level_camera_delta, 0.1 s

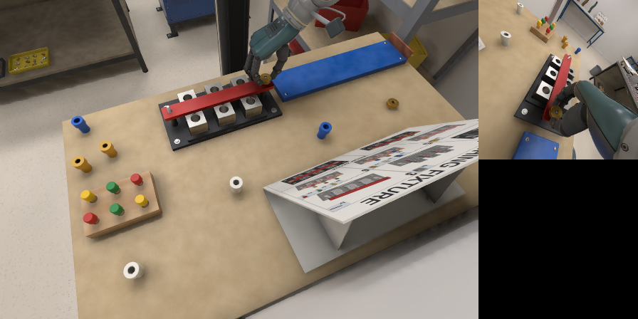R 68 454 466, 1 100 -1, -96 1 -28, 22, tips 13 28 124, 24 64 124, 7 65 124, -11 43 56, -22 42 51. Base. Camera 1386, 0 89 46, 100 0 0

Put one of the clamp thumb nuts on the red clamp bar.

R499500499501513501485t506522493i498489497m500493498r500500500l500500500 B500500500
